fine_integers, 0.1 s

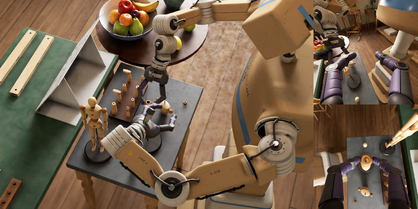R 421 -69 1035, 16 55 -82, 95 -30 -2, 24, tips 0 -20 146, 0 21 147. L 344 68 1194, -48 -80 -35, -85 53 -4, 43, tips 0 30 146, 0 -30 147. Base. Camera 292 918 2464, 6 -57 -82, -99 -14 3
42055,-6911,103514,-21799,-15819,-6646,2426,0,-2023,14612,0,2063,14653,34439,6840,119398,9482,-17588,7030,4336,0,3013,14607,0,-2983,14680,0,0,0

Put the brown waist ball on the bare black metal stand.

42014,-7088,103116,-21708,-15627,-6475,891,0,-1565,14483,0,1494,14509,34430,6822,119398,9486,-17605,7029,4360,0,3040,14612,0,-3020,14687,5,-4,3
